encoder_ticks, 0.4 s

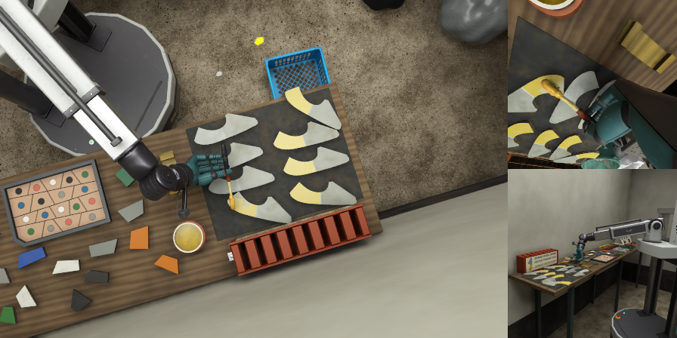R joints 23 75 112 36 -69 116, 690 -117 873, 74 58 -33, -40 -2 -92, 5, tips 15 36 122, 22 57 122, 4 55 123, -12 54 119, -27 53 107. Torso joints 698. Base. Camera 810 -178 2144, -4 8 -100, 90 44 0
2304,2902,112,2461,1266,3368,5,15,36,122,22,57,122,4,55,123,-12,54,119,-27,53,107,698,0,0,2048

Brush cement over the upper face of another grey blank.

2321,2882,118,2522,1260,3330,0,17,54,114,21,50,120,5,50,121,-12,53,119,-28,54,107,698,0,0,2048
